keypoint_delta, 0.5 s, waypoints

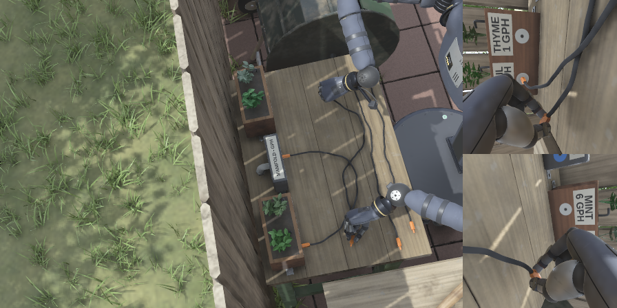R 73 1847 1003, -26 80 54, -88 3 -47, 0, tips 12 36 125, 16 56 126, 7 45 63, -10 43 56, -22 42 51. L 126 1848 459, -22 71 -67, 96 4 -27, 0, tips 14 -36 125, 16 -57 126, 7 -45 63, -10 -42 56, -22 -42 51. Base. Camera 1894, -14 91 39, 99 15 0

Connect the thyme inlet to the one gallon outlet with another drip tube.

R497482406464503478473504467t505523492i503480493m500500501r500500500l500500500 L494486525448496515454496526t503485495i502514495m500501500r500500500l500500500 B500500500
